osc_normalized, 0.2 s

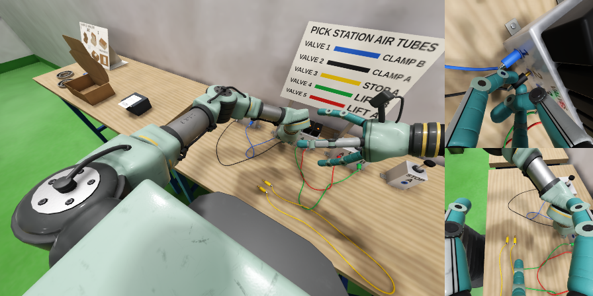R 436 -30 318, 9 81 -58, 83 -38 -40, 142, tips 0 -82 147, 71 41 147, -71 41 147. L 675 44 52, 48 3 -88, 88 -4 48, 19, tips 0 -28 100, 12 -2 145, -11 -2 145. Base. Head 33 52. Camera 90 40 609, 52 33 -79, 54 -84 0

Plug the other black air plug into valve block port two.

[0.000, 0.000, 0.000, 0.000, 0.000, 0.000, -1.00, 0.000, 0.000, 0.000, 0.000, 0.000, 0.000, 0.000, 0.000, 0.000, 0.009, -0.007, 0.002, 0.200, -0.001, -0.001, 0.94, 0.000, 0.000, 0.000, 0.000, 0.000, 0.000, 0.000, 0.000, 0.000, 0.000, 0.000, 0.000, 0.000, 0.000]
